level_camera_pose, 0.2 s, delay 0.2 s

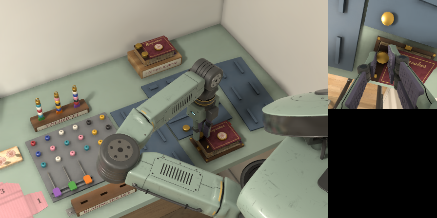R 132 1273 1059, 0 100 0, 70 0 71, 20. Base. Camera 1328, 1 74 67, 100 -2 0
R533818515500600500570500571020 B500500500

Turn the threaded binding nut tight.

R533818515500600500600500493009
